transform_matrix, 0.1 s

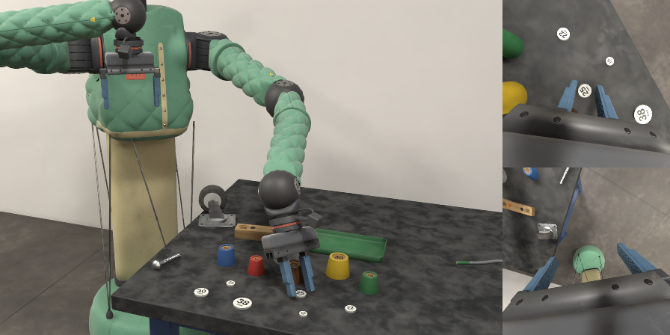R 723 -125 338, 0 0 -100, 0 -100 0, 110. L 1159 151 18, 45 8 -89, 17 -99 -1, 34. Camera 2072 -275 609, -90 31 -31, 32 95 1
right matrix: 1.000 -0.001 -0.002 0.723 -0.001 -1.000 -0.001 -0.125 -0.002 0.001 -1.000 0.338; gripper: 0.110
left matrix: 0.878 0.171 0.447 1.159 0.150 -0.985 0.082 0.151 0.455 -0.005 -0.891 0.018; gripper: 0.034

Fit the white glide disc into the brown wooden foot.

right matrix: 1.000 -0.001 -0.001 0.723 -0.001 -1.000 -0.001 -0.125 -0.001 0.001 -1.000 0.338
left matrix: 0.878 0.171 0.447 1.159 0.150 -0.985 0.082 0.152 0.455 -0.005 -0.891 0.016; gripper: 0.020
